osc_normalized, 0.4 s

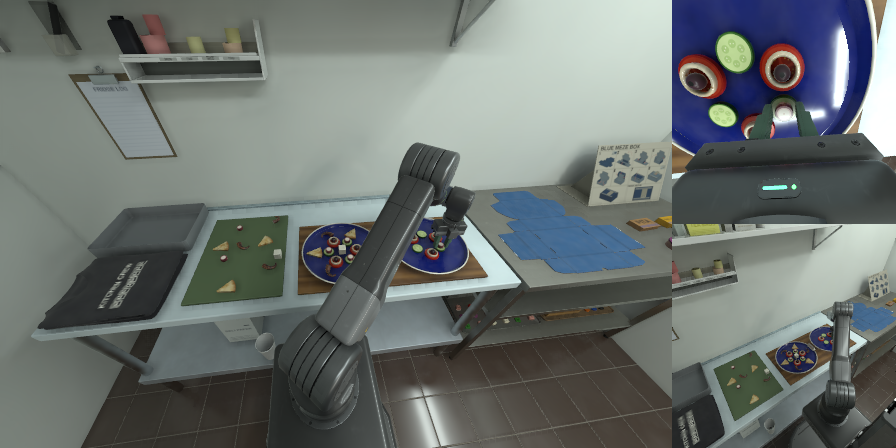R 483 -513 41, 0 0 -100, -8 -100 0, 32. Base. Head -7 42. Camera -85 -13 718, 74 -9 -67, -12 -99 0

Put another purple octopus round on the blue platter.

[0.006, 0.037, 0.152, 0.000, 0.000, 0.000, 0.42, 0.000, 0.000, 0.000, 0.000, 0.000]
